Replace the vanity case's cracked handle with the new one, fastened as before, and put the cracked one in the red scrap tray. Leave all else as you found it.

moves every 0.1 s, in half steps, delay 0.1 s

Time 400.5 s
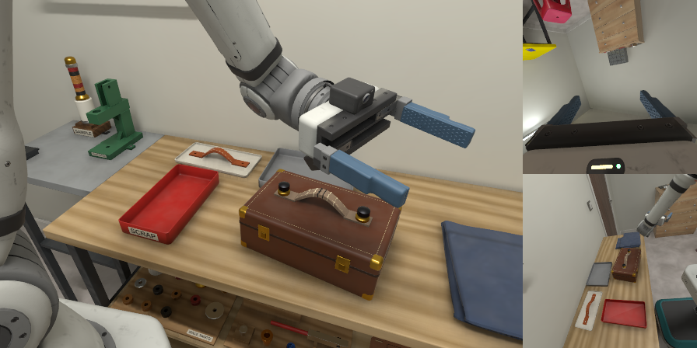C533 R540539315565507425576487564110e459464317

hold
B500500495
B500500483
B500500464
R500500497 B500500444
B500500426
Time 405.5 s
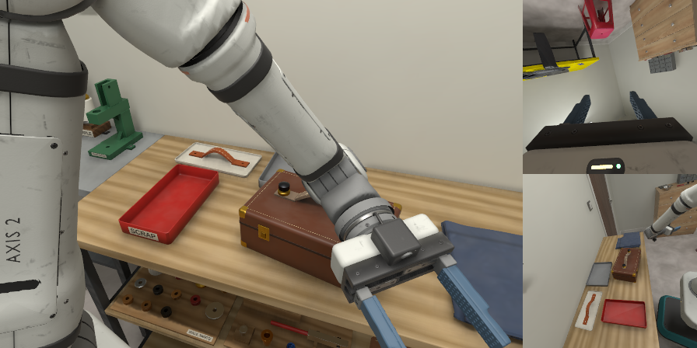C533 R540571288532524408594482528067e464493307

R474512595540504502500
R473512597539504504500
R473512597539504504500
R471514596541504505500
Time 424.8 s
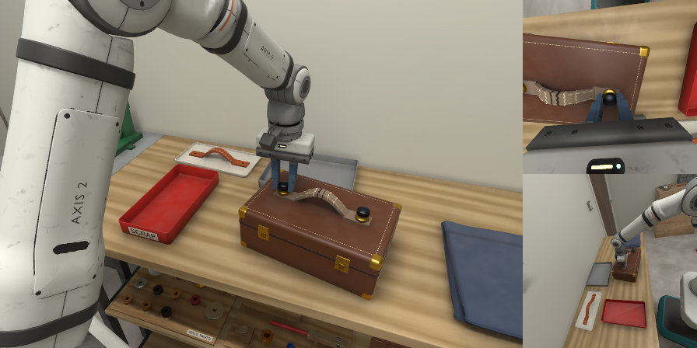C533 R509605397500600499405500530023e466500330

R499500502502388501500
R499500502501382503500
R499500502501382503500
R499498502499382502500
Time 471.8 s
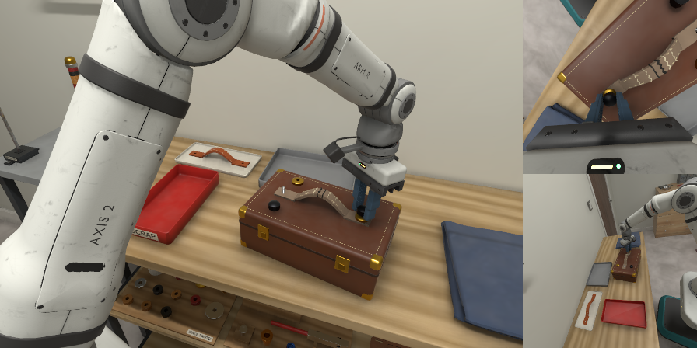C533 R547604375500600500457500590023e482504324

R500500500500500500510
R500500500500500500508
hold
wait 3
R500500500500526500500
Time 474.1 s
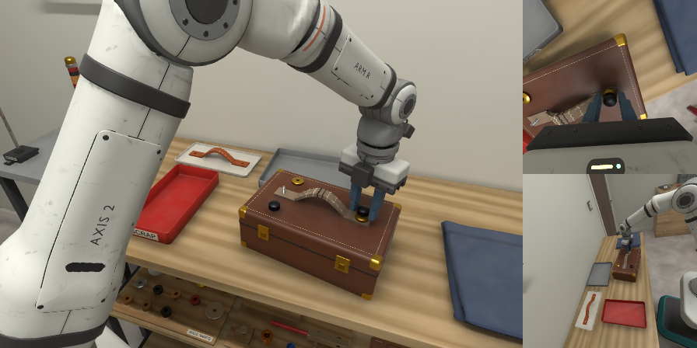C533 R548604376500600500562500421031e482504324

R500500500501616498500
R500500500500616500500
R501500498500618500500
R500500500501618498500
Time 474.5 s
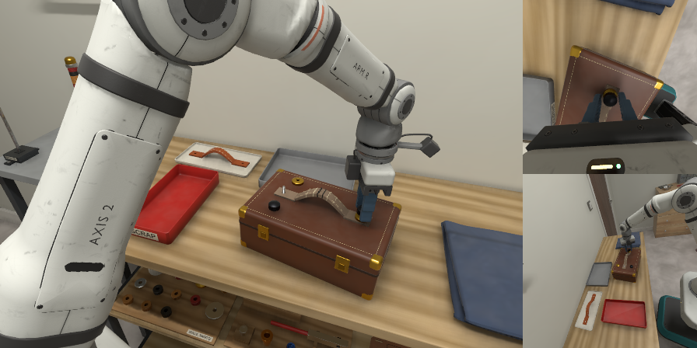C533 R547604376500600500484500401031e482504324

R500500500501618498500
R498498499498616499500
R500498500498618499500
R500500500501618498500
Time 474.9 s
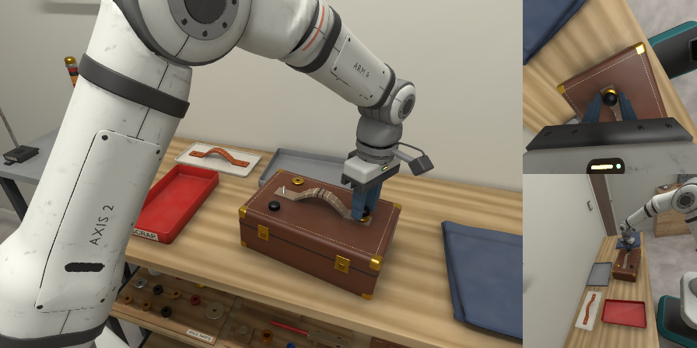C533 R547604376500600500416500446031e482504324

R500500500501618498500
R498500499501616498500
R500500500498616499500
R500498500498592499500
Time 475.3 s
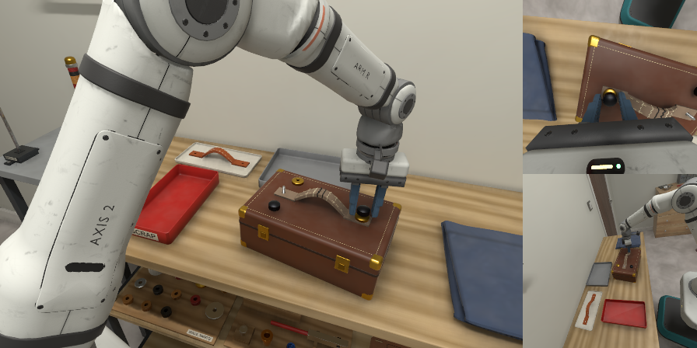C533 R547604376500600500404500526031e482504324

R500500500500548500500
R500500500501514498500
hold
R500498500500500500500
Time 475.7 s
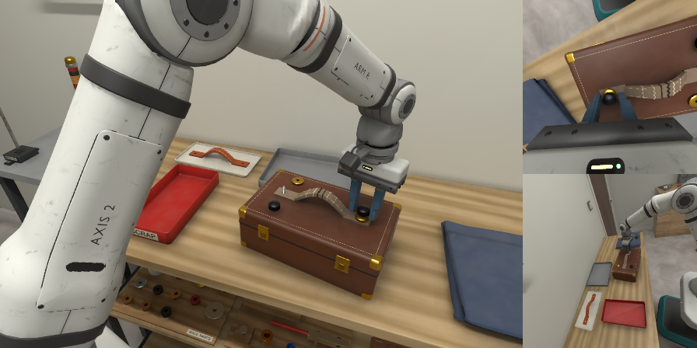C533 R547604376500600500423500564031e483504324

hold
hold
R500500500500500500468
hold
hold
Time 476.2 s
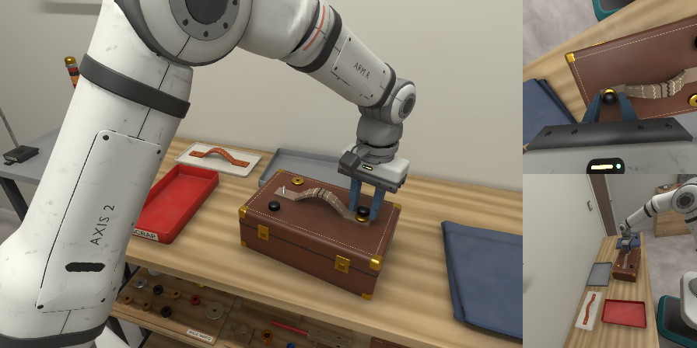C533 R547604376500600500423500564029e482504324

hold
R500500500500474500500
R500500500500430500500
R500500500500396500500
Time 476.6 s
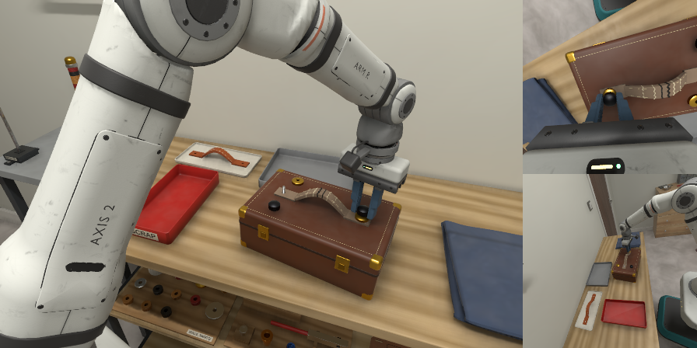C533 R548604376500600499419500559023e483504324

R500500500501384503500
R500500500501382503500
R500500500499384502500
R500500500499384502500
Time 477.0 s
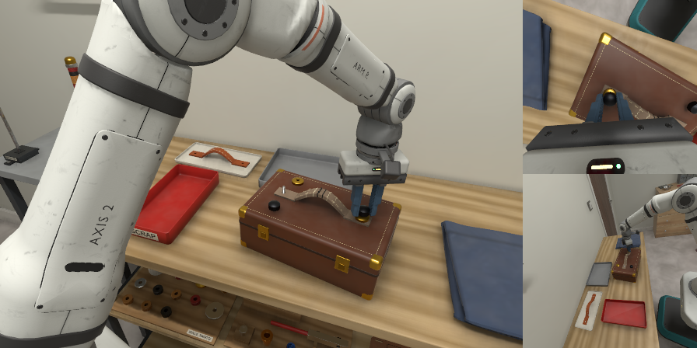C533 R547604376500600500401500486023e482504324

R500500500499382502500
R500500500501382503500
R500500500499382502500
R500500500499382502500
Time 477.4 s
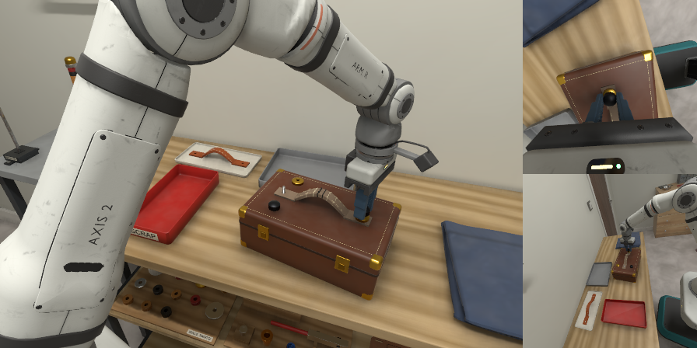C533 R547604376501600500444501417023e482504324

R500500500499382502500
R500500500499382502500
R500500500499382502500
R500500500499384502500
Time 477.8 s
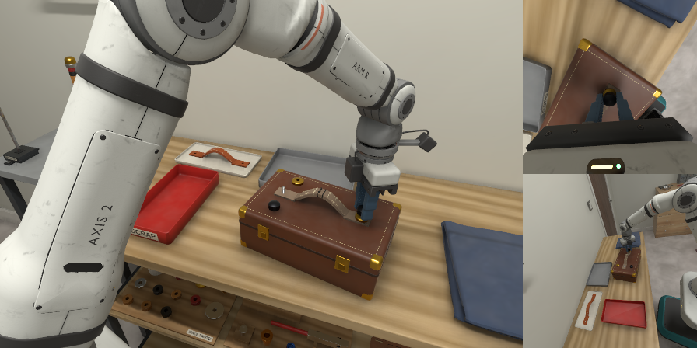C533 R547604376501600501524501403023e482504324

R500500500499384502500
R500500500499382502500
R500500500499382502500
R500500500499382502500
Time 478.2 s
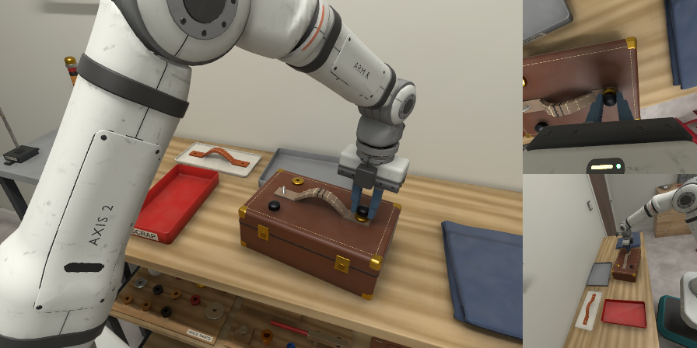C533 R547604375500600500588500452023e482504324

R500500500501382503500
R499500502501382503500
R499500502501384503500
R499500502499384502500
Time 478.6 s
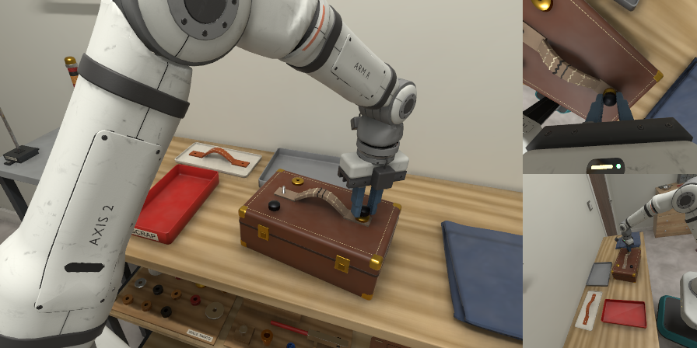C533 R547604375500600500594500534023e482504324

R500500500499382502500
R500500500501382503500
R500500500501382503500
R500500500499382502500
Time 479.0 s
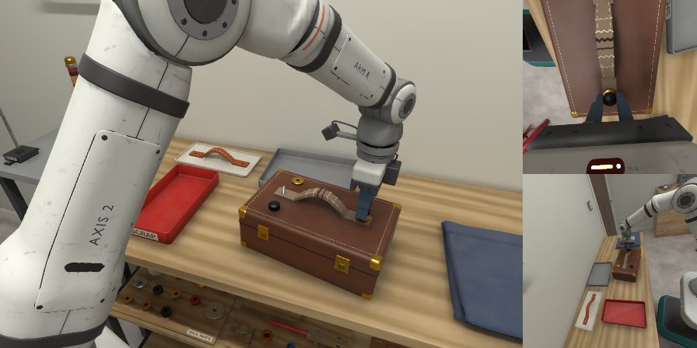C533 R548604376500600500539500592023e482504324

R500500500499382502500
R500500500499408502500
R500500500500452500500
R500500500500486500500
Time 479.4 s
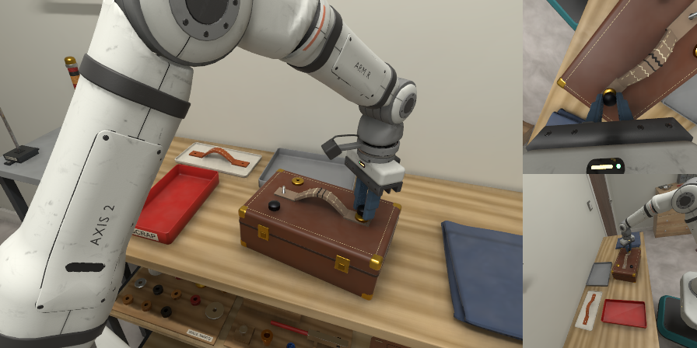C533 R548604376500600500463500593023e483504324

hold
hold
R500500500500500500510
R500500500500500500509
hold
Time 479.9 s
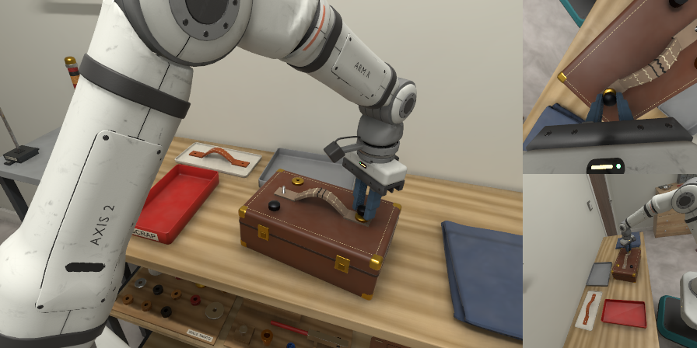C533 R548604376500600500457500590023e483504324

hold
hold
hold
R498500499500524500500
R498500499500568500500
